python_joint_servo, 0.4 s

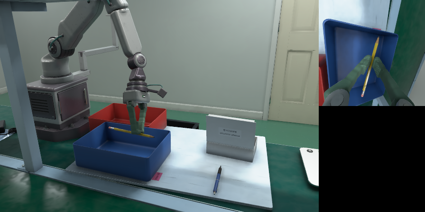R joints 8 47 113 109 -22 65, 420 -137 118, 15 -38 -91, -13 -92 37, 5. Camera 768 -794 456, -36 87 -33, 93 37 -3
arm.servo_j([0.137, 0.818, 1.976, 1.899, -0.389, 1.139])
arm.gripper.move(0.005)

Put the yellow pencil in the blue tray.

arm.servo_j([0.149, 0.843, 1.970, 1.910, -0.392, 1.156])
arm.gripper.move(0.006)
